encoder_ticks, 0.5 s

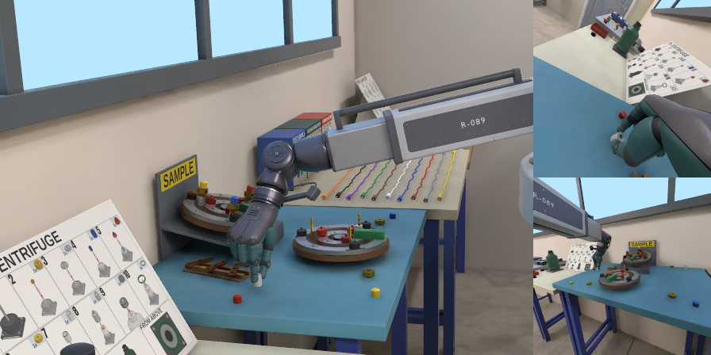R joints -10 79 99 36 -63 -72, 632 212 885, 0 0 -100, 34 94 0, 0, tips 15 35 122, 16 61 122, 7 33 78, -8 30 71, -17 31 62. Torso joints 700. Base. Camera 225 1530 1369, 27 -94 -21, -96 -27 -4
1931,2941,99,2456,1335,1227,0,15,35,122,16,61,122,7,33,78,-8,30,71,-17,31,62,700,0,0,2048

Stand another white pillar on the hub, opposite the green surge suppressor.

1997,3001,70,2454,1248,1208,0,16,43,120,16,55,121,7,33,76,-8,29,68,-16,31,62,700,0,0,2048
